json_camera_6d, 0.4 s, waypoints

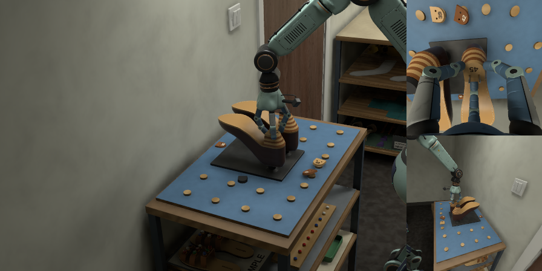R 227 -13 1773, 13 89 44, -89 30 -33, 39, tips 0 -27 146, 23 13 146, -24 14 146. Base. Camera 1001, -7 -88 -47
{"arm": {"position": [0.227, -0.013, 1.773], "rotation": [0.427, 0.350, -0.834, -0.894, 0.299, -0.333], "gripper": 0.039, "thumb": [0.000, -0.027, 0.146], "index": [0.023, 0.013, 0.146], "middle": [-0.024, 0.014, 0.146]}, "base": [0.000, 0.000, 0.000]}

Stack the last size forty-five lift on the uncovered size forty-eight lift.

{"arm": {"position": [0.227, -0.012, 1.773], "rotation": [0.427, 0.350, -0.834, -0.895, 0.298, -0.333], "gripper": 0.038, "thumb": [0.000, -0.028, 0.146], "index": [0.024, 0.014, 0.146], "middle": [-0.025, 0.014, 0.146]}, "base": [0.000, 0.000, 0.000]}
